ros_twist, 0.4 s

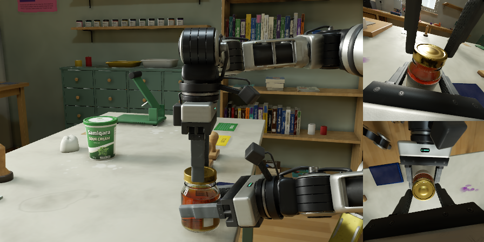R 538 -82 108, 0 2 -100, 64 77 2, 58. L 543 -89 43, 55 -80 -24, -82 -57 1, 69. Camera 863 429 325, -48 -85 -21, -87 49 -1

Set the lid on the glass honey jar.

right_twist: {linear: {x: 0.007, y: 0.007, z: 0.000}, angular: {x: 0.00, y: 0.00, z: 0.00}}
right_gripper: {position: 0.048}
left_twist: {linear: {x: 0.000, y: 0.000, z: 0.000}, angular: {x: 0.00, y: 0.00, z: 0.00}}
left_gripper: {position: 0.059}
